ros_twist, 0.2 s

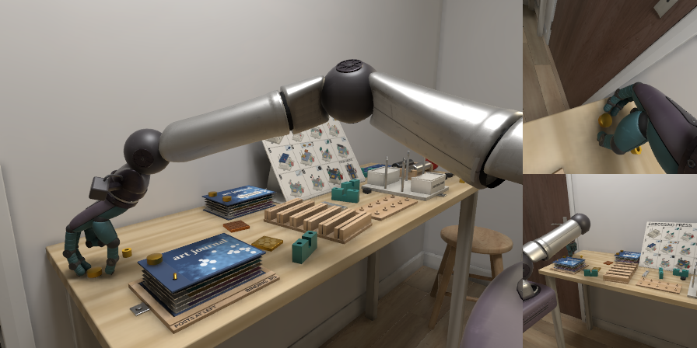R 693 271 18, 0 0 -100, 79 62 0, 36, tips 15 22 124, 24 72 125, 6 72 126, -10 40 66, -22 39 60. Base. Camera 83 433 298, 71 -67 -21, -69 -72 -3

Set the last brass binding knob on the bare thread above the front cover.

twist: {linear: {x: 0.000, y: 0.000, z: 0.000}, angular: {x: 0.00, y: 0.00, z: 0.00}}
gripper: {position: 0.013}
thumb: {thumb_x: 0.000, thumb_y: 0.057, thumb_z: -0.001}
index: {index_x: 0.000, index_y: -0.055, index_z: 0.000}
middle: {middle_x: 0.000, middle_y: -0.060, middle_z: 0.000}
ring: {ring_x: 0.000, ring_y: 0.000, ring_z: 0.000}
little: {little_x: 0.000, little_y: 0.000, little_z: 0.000}
cmd_vel: {linear: {x: 0.000, y: 0.000}, angular: {z: 0.00}}
